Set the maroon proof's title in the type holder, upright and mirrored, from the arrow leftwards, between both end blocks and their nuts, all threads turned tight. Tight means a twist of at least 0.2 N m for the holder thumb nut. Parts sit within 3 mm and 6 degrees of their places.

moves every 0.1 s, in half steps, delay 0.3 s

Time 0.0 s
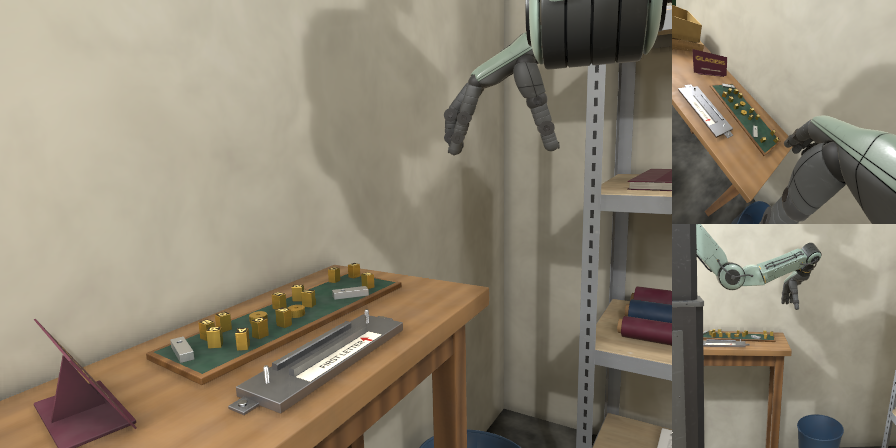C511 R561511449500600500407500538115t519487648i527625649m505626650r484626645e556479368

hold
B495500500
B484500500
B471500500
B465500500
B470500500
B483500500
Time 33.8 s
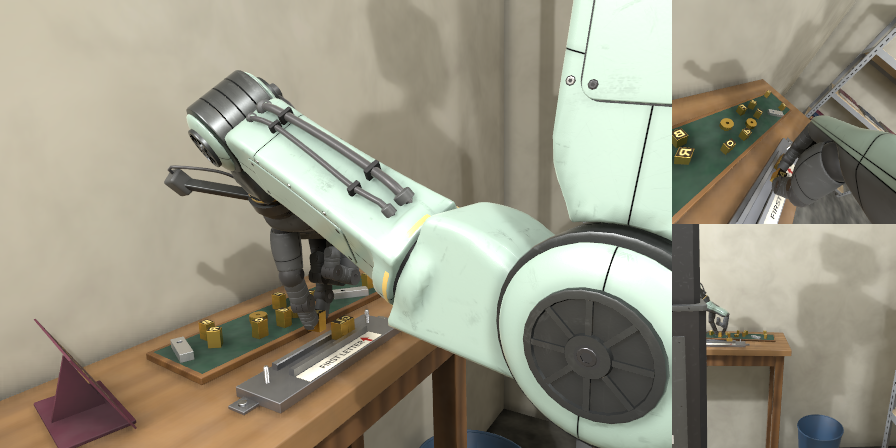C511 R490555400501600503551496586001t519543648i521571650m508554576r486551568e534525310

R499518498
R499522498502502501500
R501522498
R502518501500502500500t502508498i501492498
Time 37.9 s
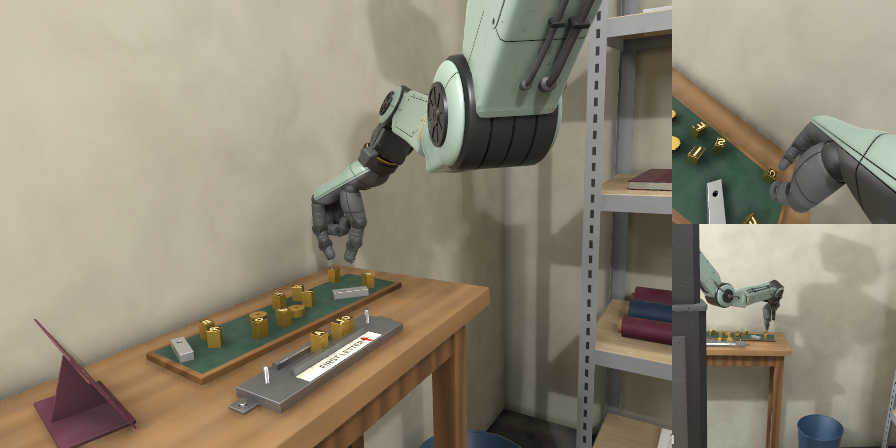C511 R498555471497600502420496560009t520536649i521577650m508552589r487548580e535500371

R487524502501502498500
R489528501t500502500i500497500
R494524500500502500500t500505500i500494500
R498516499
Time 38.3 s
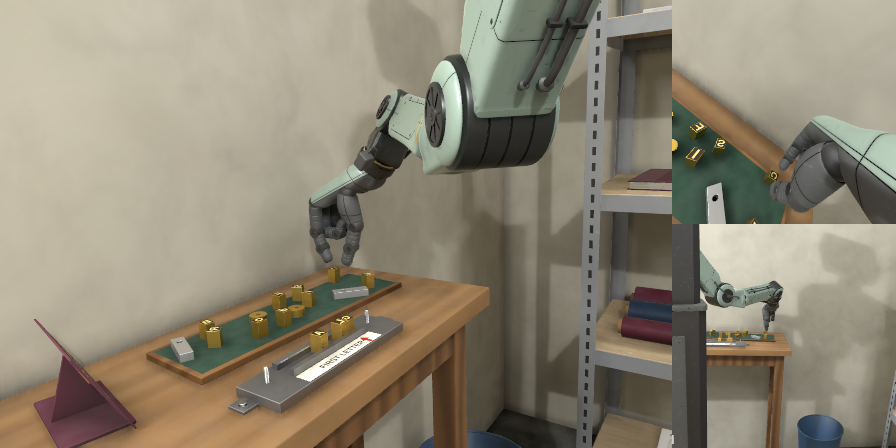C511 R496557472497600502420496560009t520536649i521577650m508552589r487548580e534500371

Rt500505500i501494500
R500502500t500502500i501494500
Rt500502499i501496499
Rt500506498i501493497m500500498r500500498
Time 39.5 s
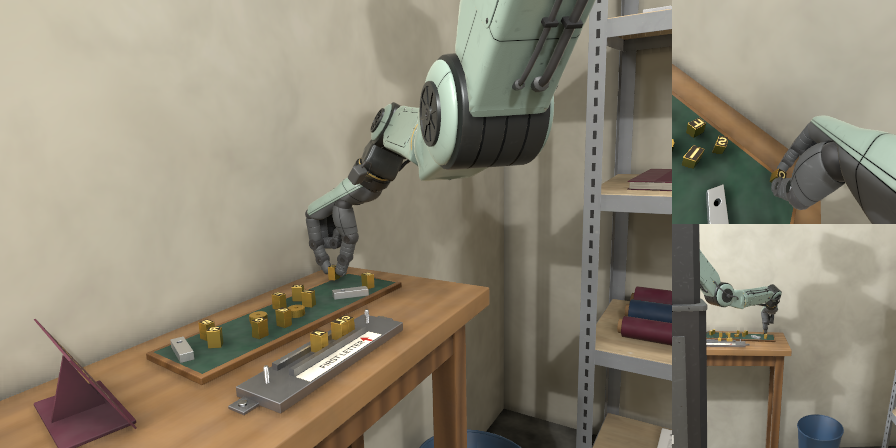C511 R495560472498600502421497561001t519541648i522569650m508553584r487548574e533500371

R493484441500532500500
R491492433498538499500t502511497m500500497r500501497
R489500426498544499500m500501497
R488502421500546500500
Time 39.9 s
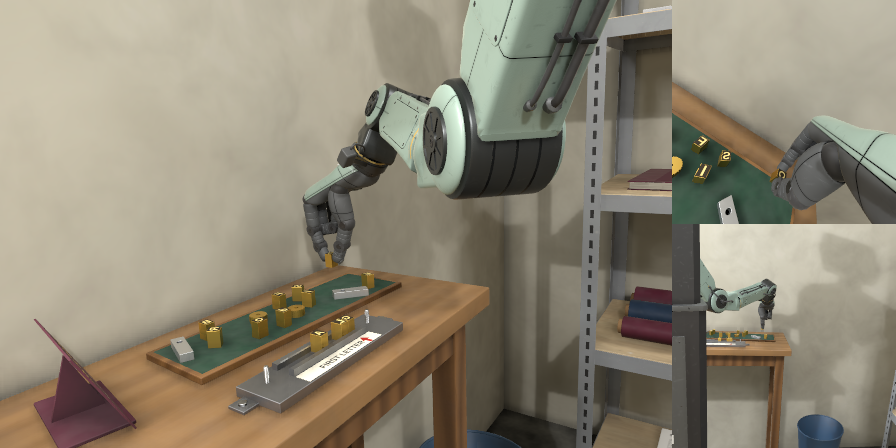C511 R494554466498600503429496570001t519541648i522569650m508553580r487549571e532507362

R487502412500550500500r500502499
R486502406499554498500
R487502404499554498500
R486500406500554500500
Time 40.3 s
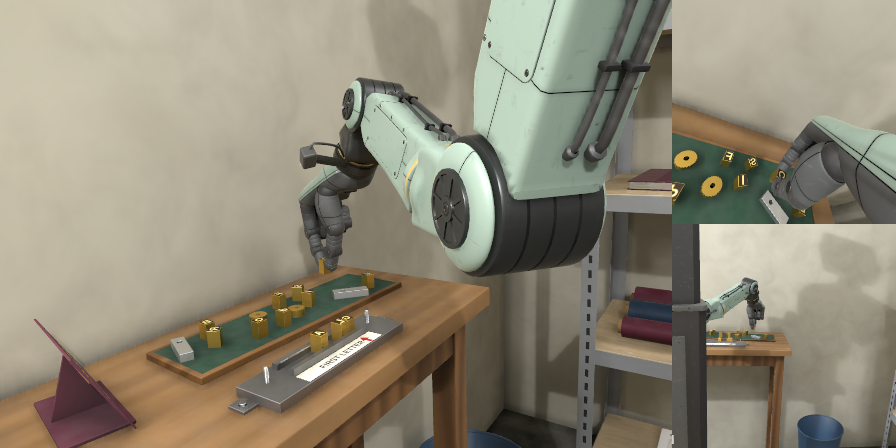C511 R492552450498600503455496589001t520541648i522569650m508554576r487550568e531517342

R486500406498554499500
R487502404498556499500
R486502400499560498500
R484504395499562498500
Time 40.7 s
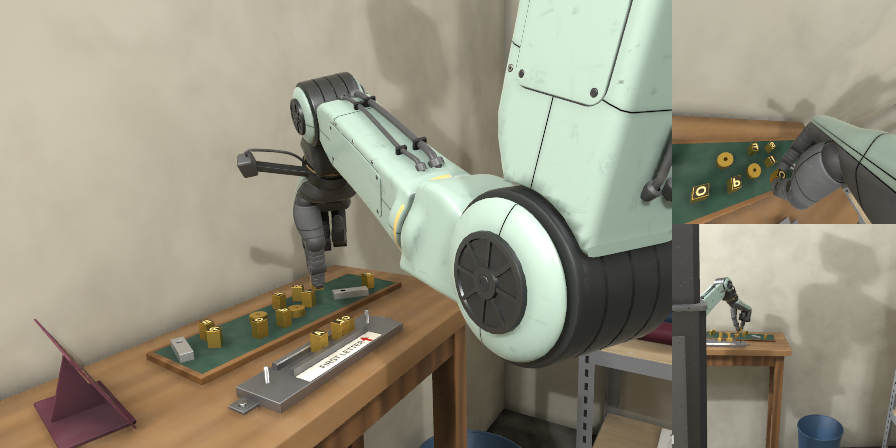C511 R489552429499600504495496600001t520541648i522569650m508554576r487552568e531523323

R483506397498560499500
R487508412496550499500
R492512437496536499500
R494512463496522499500
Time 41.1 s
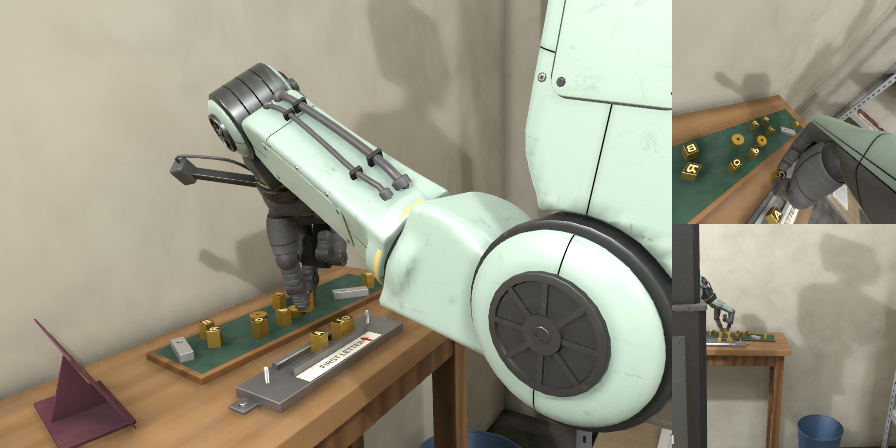C511 R486552407501600505539495592001t520541648i522569650m508554576r486552568e531525313

R497510482496510499500
hold
hold
R500500500498500499500
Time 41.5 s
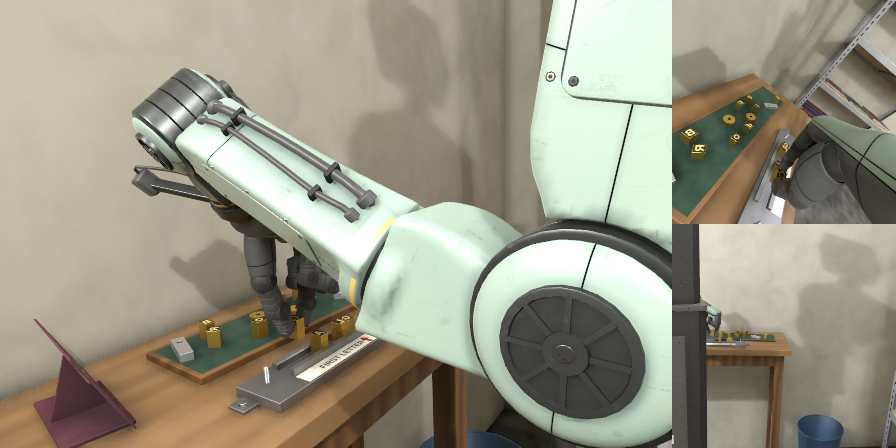C511 R485554392502600504564496577001t520541648i522569650m508554576r486552568e530525311

hold
R500502500
R500506500
R500510500500502500500
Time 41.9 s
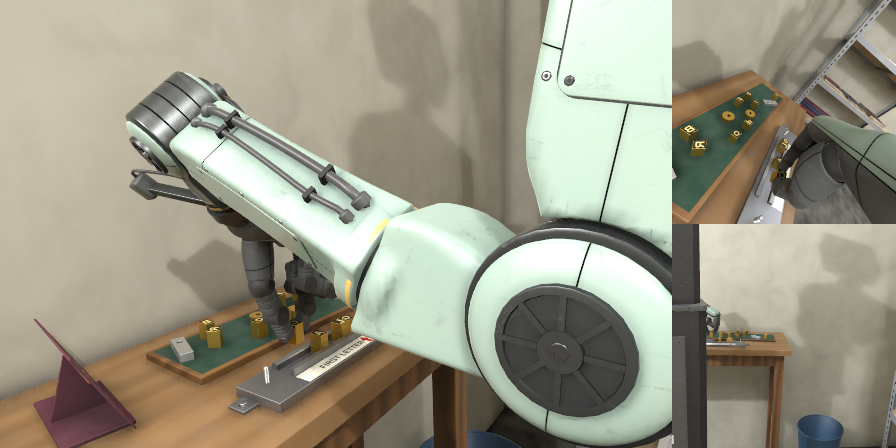C511 R484555392502600503565496576001t520541648i522569650m508554576r486552568e530525312

R501518498502502501500
R499524498
R500522500
R500518500t501508498i501492498
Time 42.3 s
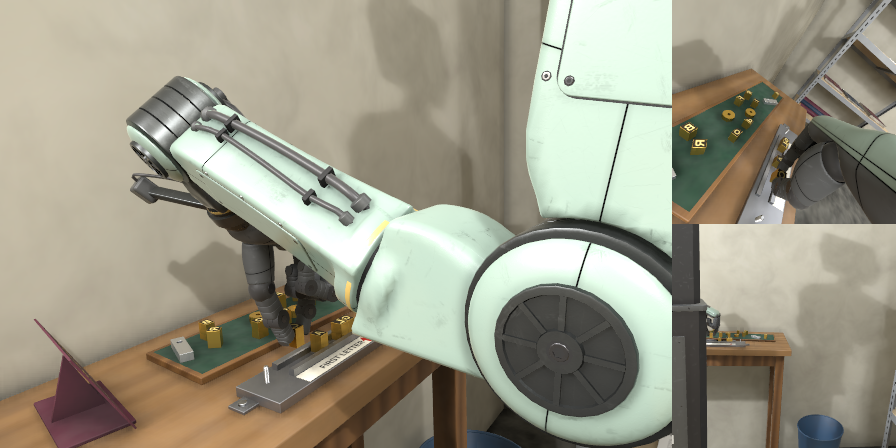C511 R484556392502600503565496576001t520541648i522569650m508554576r486552568e530525312

R500512500t500502499i500498499
R500508500t500499500i500501500
hold
Rt500499500i500501500
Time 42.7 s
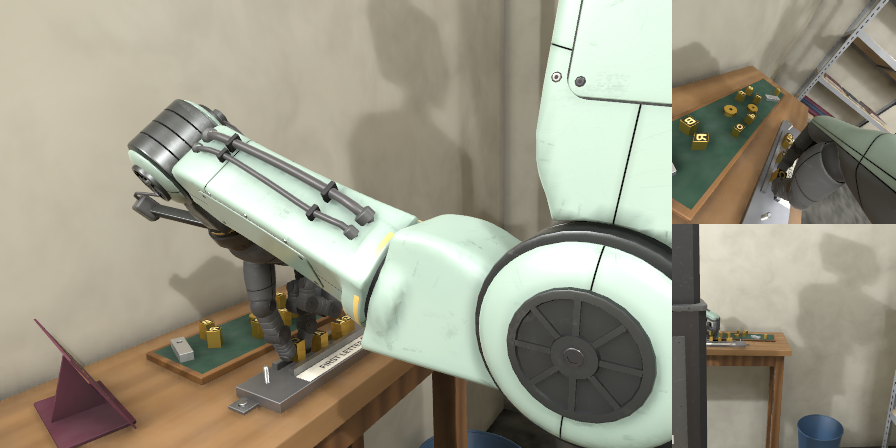C511 R484561391502600503565496575002t519541648i521569650m508554576r486552568e531525311

hold
Rt501497500i500503500
Rt501496500i500504500
Rt500497500i499503500m500500501r500500501
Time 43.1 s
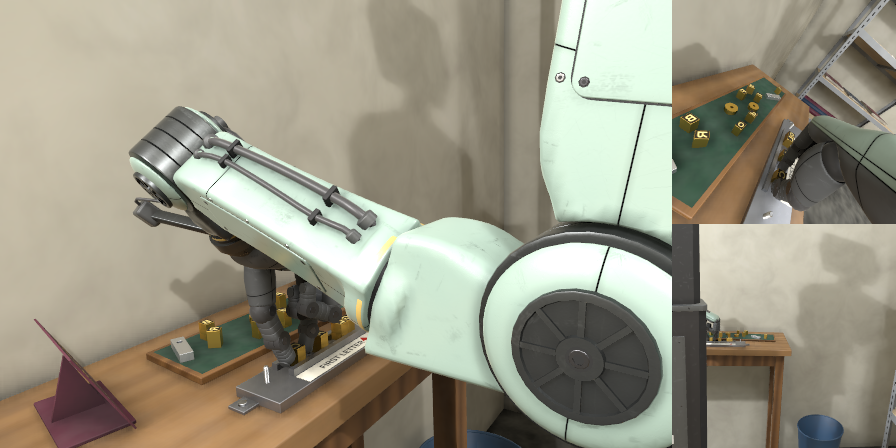C511 R484562391502600503565496576004t519539648i521571650m508554576r486552568e531525310

R500498500t500499500i499503500m500500502r500498505
R500492500m500499509r500497508
R499484502m500499506r500497508
R500474506500494500500m500499509r500499506
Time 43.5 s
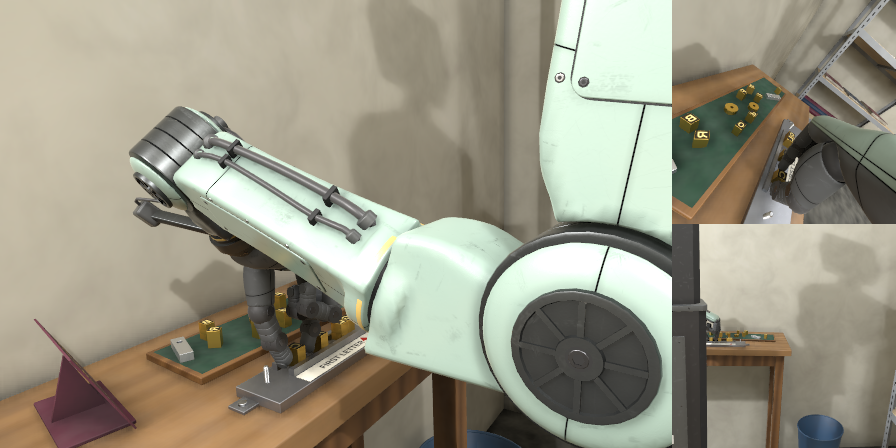C511 R484562391502600503565496576009t520536648i521575650m508554576r486552568e531525310

R502468515500482500500t500498501i500501500m500500506r500499504
R502472534500464500500m500500506r500500503
R503482551500448500500t500499500i500501500
R505492560500440500500
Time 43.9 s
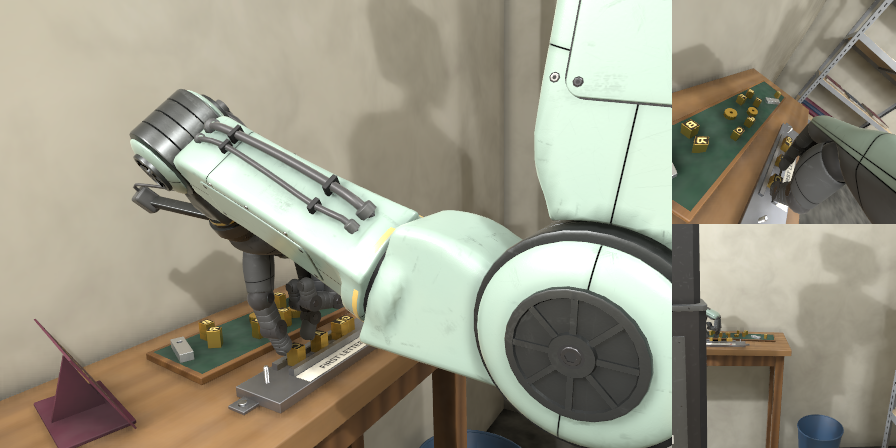C511 R484557393502600504562496578009t520536648i521576650m508552585r487549577e531525311

R506496562500436500500
R505500560502438501500
R504500557501440502500
R504500556501442502500
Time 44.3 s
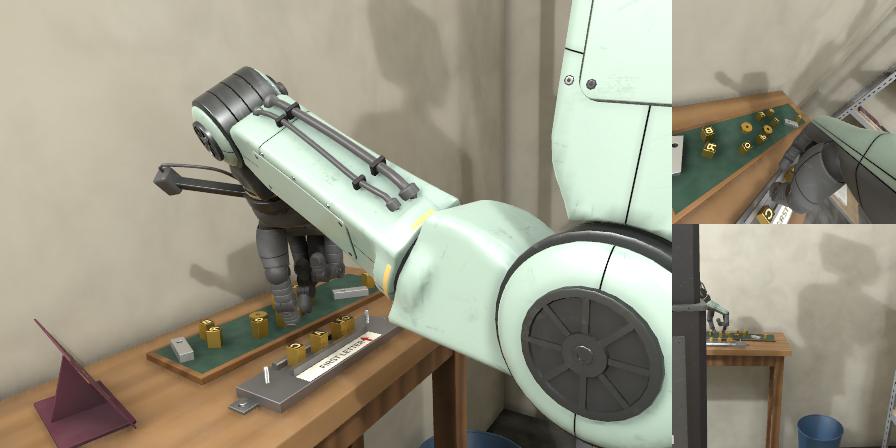C511 R485554404501600503527497596011t520535649i521578650m508552589r487549579e533525310

R504500556502444501500
R504502556502444501500
R504500556501444502500
R504500556499442502500
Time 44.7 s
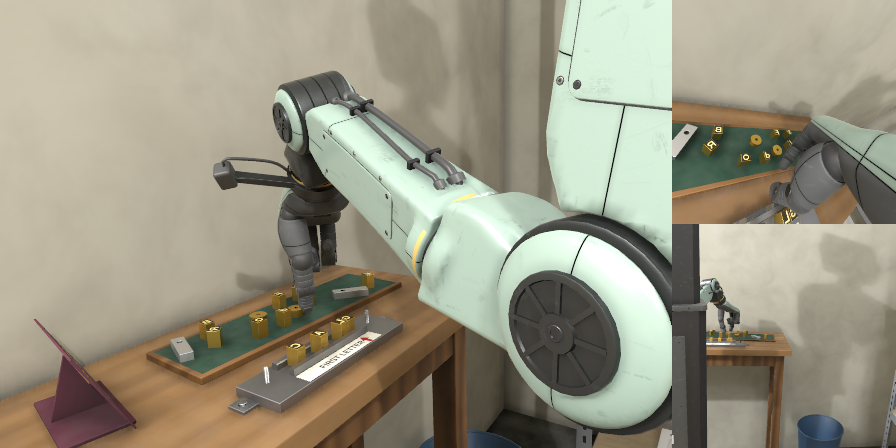C511 R486554417500600503482497598011t520535648i521578650m508552589r487549580e535525313

R506500558500442500500
R505500560502440501500
R506502558501442502500
R505504552499446502500
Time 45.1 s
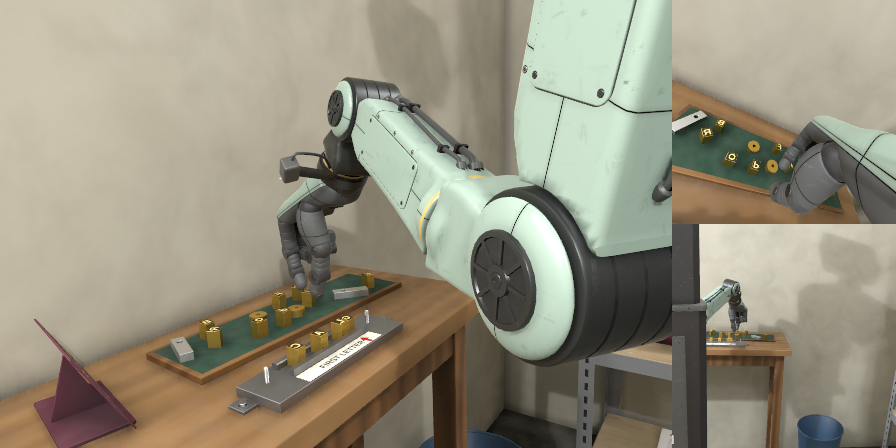C511 R487554429498600502441497581011t520535648i521578650m508552589r487549580e533523325

R504504537500462500500
R502502521500478500500
R502500509500490500500
hold
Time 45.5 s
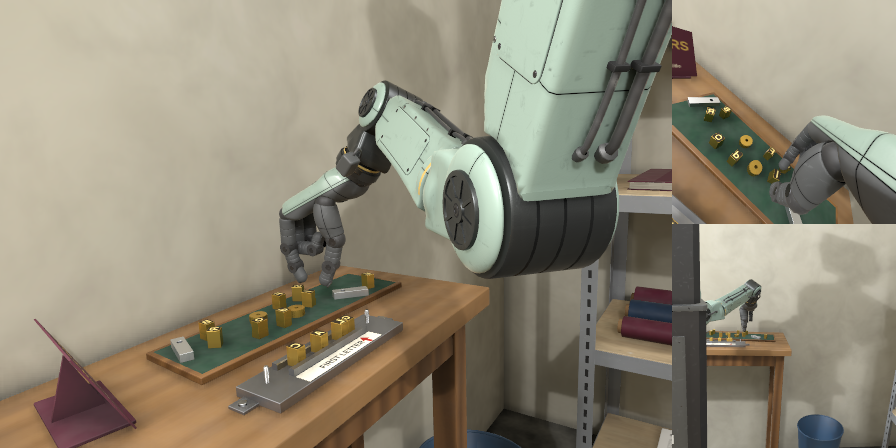C511 R488555440497600501415497553011t520535648i521578650m508552589r487549580e533517345

R500500500
hold
hold
R494506498502496501500
R488512498502490501500
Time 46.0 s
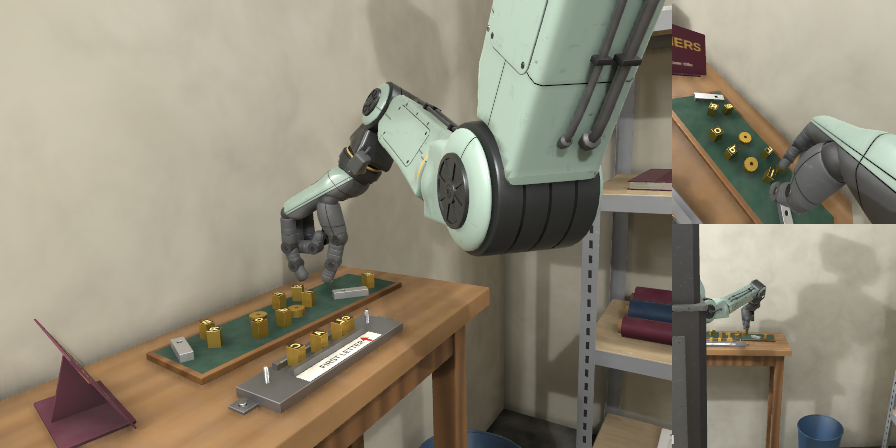C511 R488555443497600501410497544011t520535648i521578650m508552589r487549580e533514350

R486522498500490500500
R487528500500490500500t500501500i500498500
R492526500t500504500i501495500
R498518499i501494500
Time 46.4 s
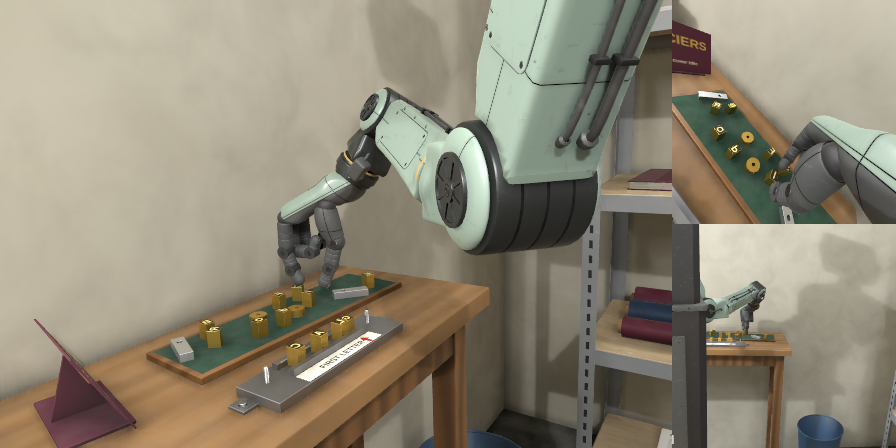C511 R486557443497600502408496540011t520535648i521578650m508552589r487549580e533514350

Rt500504500i501494500
R501502498t499504500i500494500
Rt500501500i500498499
Rt501505499i501494498m500500499r500500499
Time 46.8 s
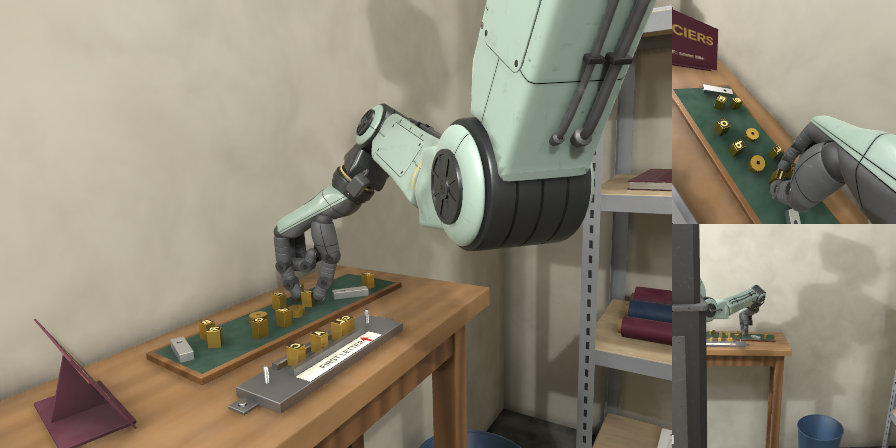C511 R485562443497600501407496537006t520538649i522573650m508552589r487549580e532513351

Rt501509497i501491496m500500496r500500496
Rt501511496i501489496
R500494500t501512497i502489497m500500496r500500496
R500486500m500500496r500500497
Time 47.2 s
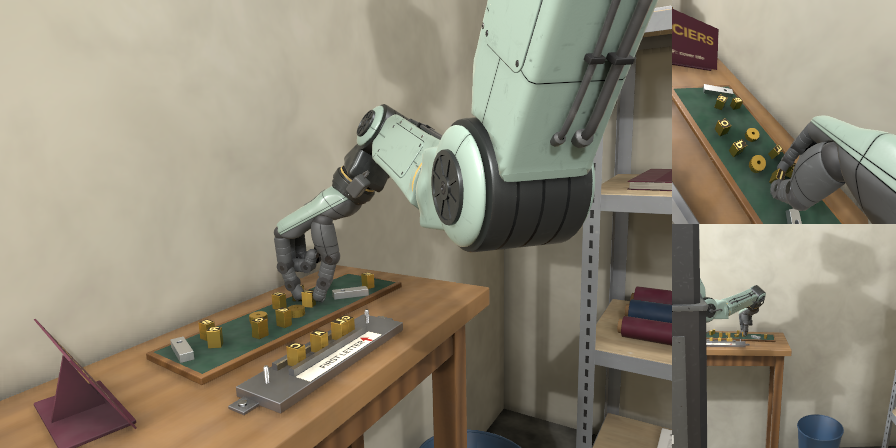C511 R485562443497600502407496537005t519538649i521571650m508553589r487549579e532513351

R499472496m500500496r500500497
R499462489m500500496r500501497
R498464470500504500500
R495470446500508500500i501488496m500500496r500501497
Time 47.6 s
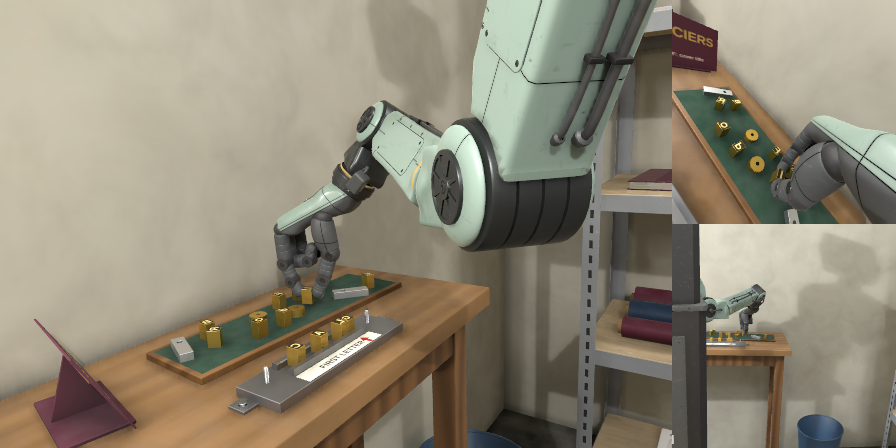C511 R485560442497600501407496537003t519540648i522571650m508553583r487549574e532513351

R494482417498512499500
R494494396498514499500t502511497m500500497r500501497
R493500385500516500500m500501498
R493500383500516500500
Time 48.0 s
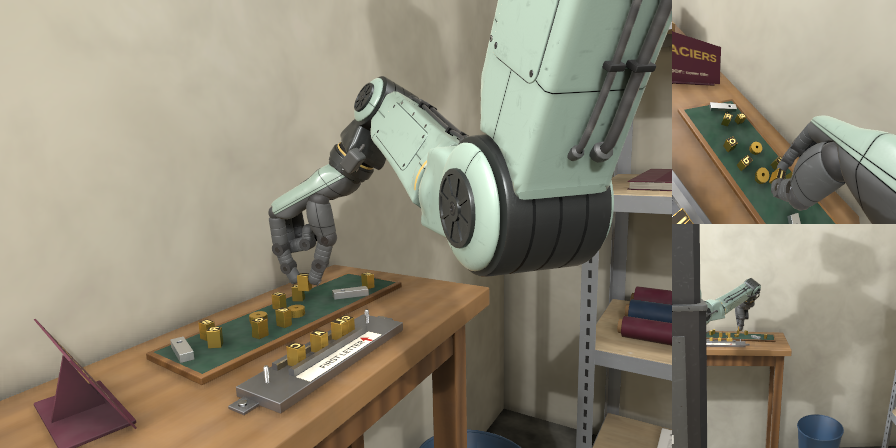C511 R484553434497600502409496541003t519540649i522571650m508553579r487550571e532516345

R493502385498516499500m500501499r500501499
R493504391498516499500
R494508408498512499500
R496510430498508499500
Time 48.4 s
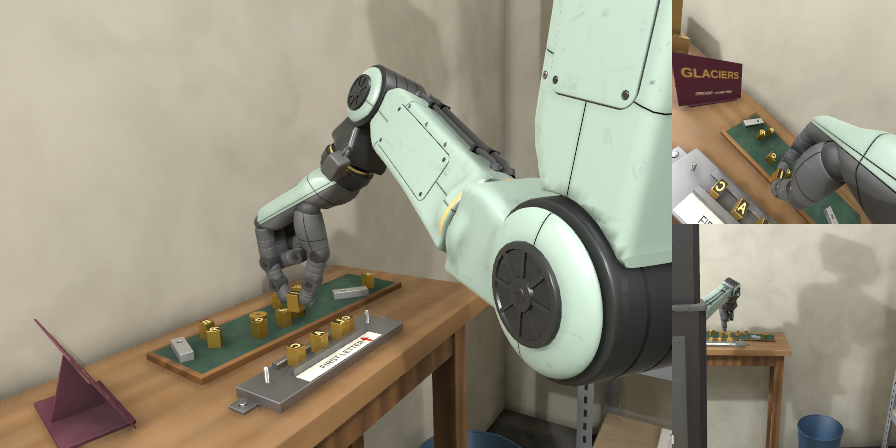C511 R483552409497600503415496552004t519540649i521570650m508554576r487551568e535524321

R498512458498506501500
R499510481
R500506494500500500500
hold
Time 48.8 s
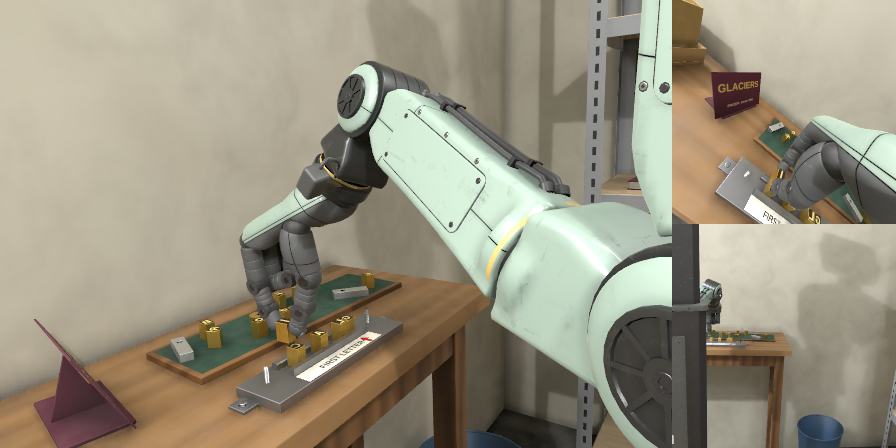C511 R482554390498600502419497559004t519540649i521570650m508554576r486552568e541526301

hold
R500506500498502499500
R499512502498504501500
R499518502
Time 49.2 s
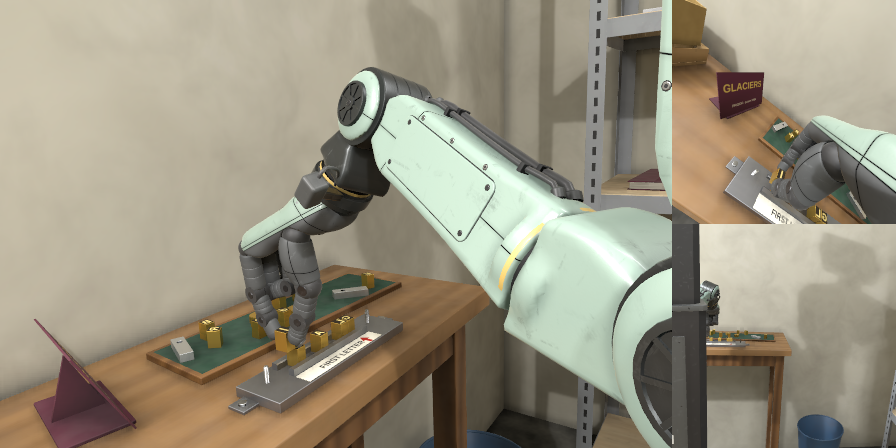C511 R482555389497600503420496560004t519540649i521570650m508554576r486552568e542526298

R500524500
R502522501
R503516503
R507510511
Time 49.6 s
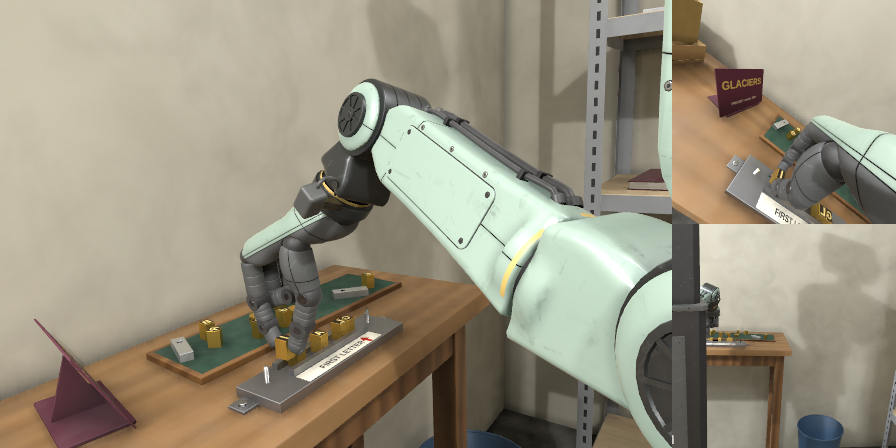C511 R482558389497600501421497561004t519540649i521570650m508554576r486552568e543526297

R512506516
R515500519500502500500
R517500520
R517500520
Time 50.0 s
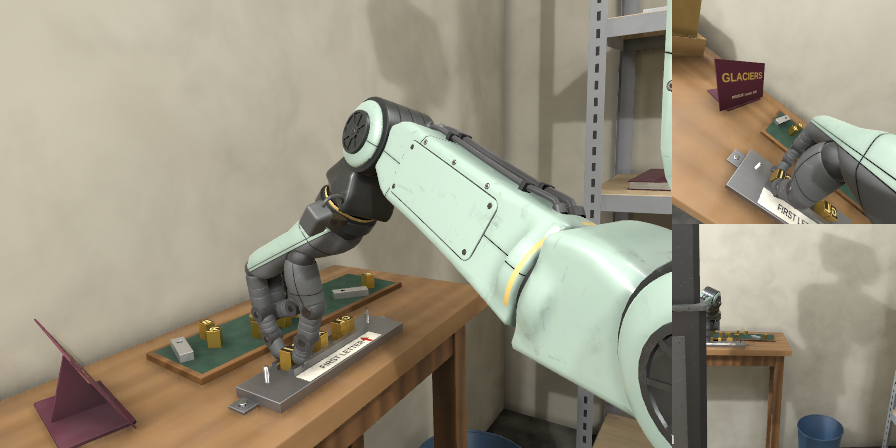C511 R483562390497600501421497561004t520540649i521570650m508554576r486552568e543526297

R515500519
R515500519
R517500520
R515502519
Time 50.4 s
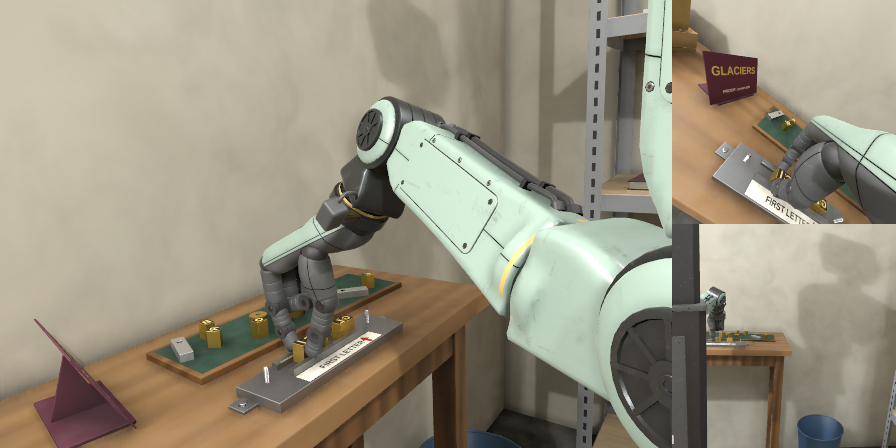C511 R486561395497600501421496562004t520540649i521570650m508554576r486552568e541526299

R512502516t501508498i501492498
R507502511t500503499i500497499
R505502506t500499500i500501500
R503502503
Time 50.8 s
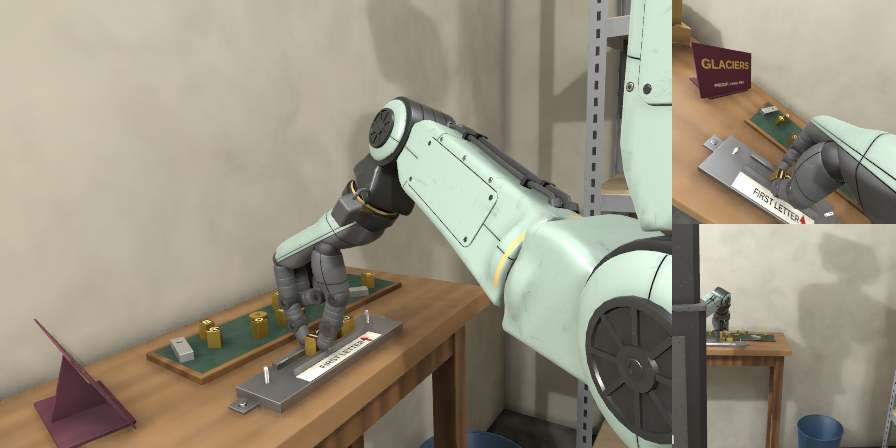C511 R489562399496600501421496562004t520540649i521571650m508554576r486552568e540526302

Rt500499500i500501500
Rt500499500
Rt500496500i500503500
Rt500494500i499506499m500499503r500499503
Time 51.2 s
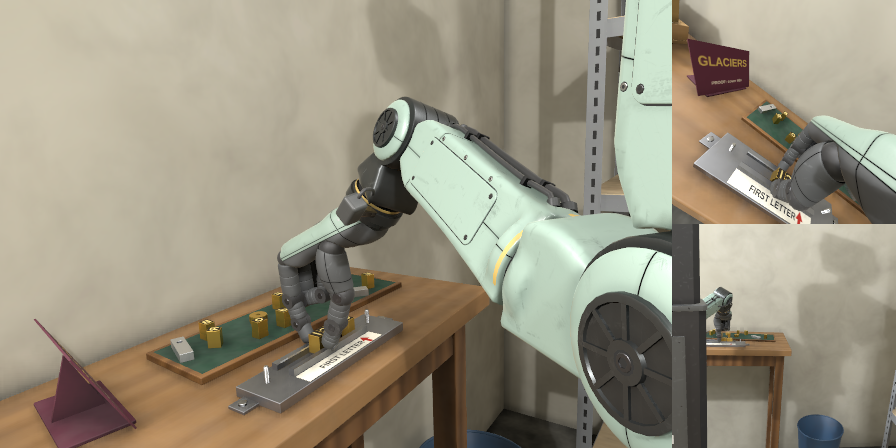C511 R490562400497600501421497562006t520538649i521573651m508554576r486552568e540526304

Rt500493500i499507499m500498505r500498507
Ri499505500m500499509r500497508
R500498500t499500500i500501500r500498508
R500492500t500503500
R499482502i500498500m499500503r500500503
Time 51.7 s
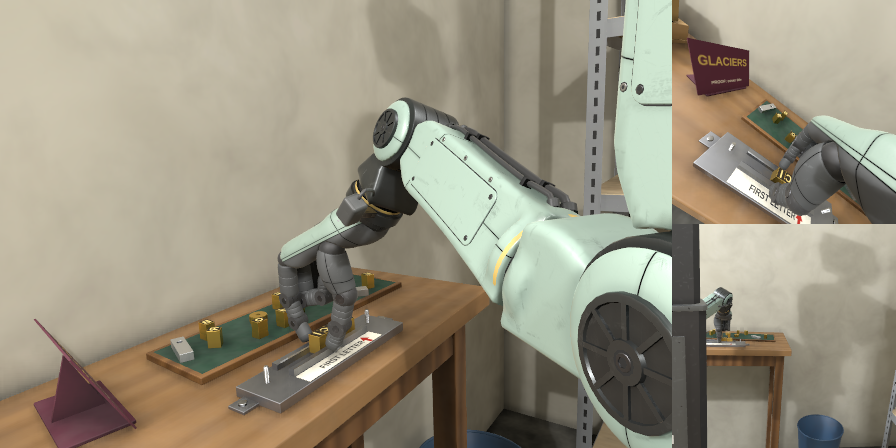C511 R491562400497600501421497562013t520533649i521577650m508553579r487550571e540526304

R503472511m499500503
R510466524500504500500r500500501
R518472551500510500500m500500503
R527484577500514500500
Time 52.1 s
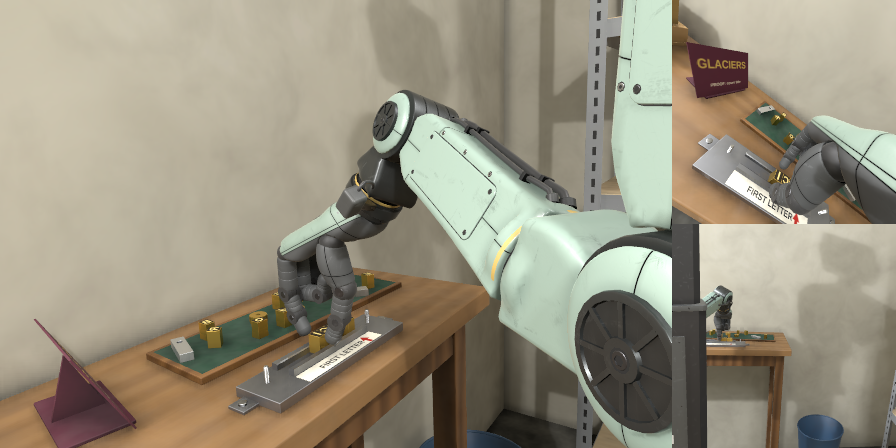C511 R491559400497600502421497562013t520534649i521578650m508552586r487548579e540526304

R533492598500518500500
R538498610501520498500
R541500613501522498500
R541498613502522499500
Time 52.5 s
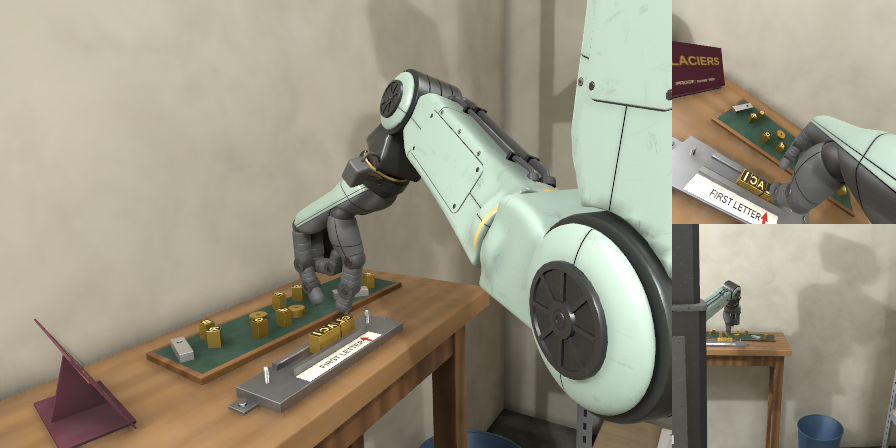C511 R495554414497600502427496568012t520534649i521578650m508552589r487548579e538525314

R539498612502520499500
R539500608502520499500
R532502593502518499500
R526506575502514499500
